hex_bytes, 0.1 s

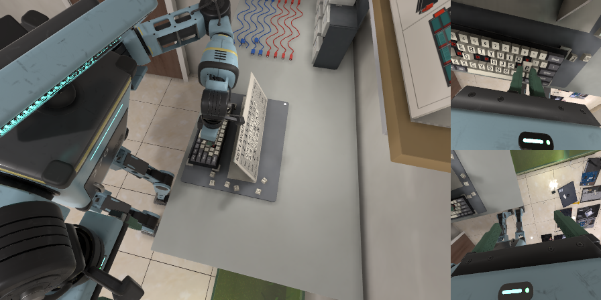R -188 435 16, 0 100 0, -24 0 -97, 110. L -63 701 417, -13 99 3, -23 0 -97, 15. Base. Camera 770, -1 88 47, 100 1 0

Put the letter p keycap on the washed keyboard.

80080080080080080000080480082A800800800EB0800800800
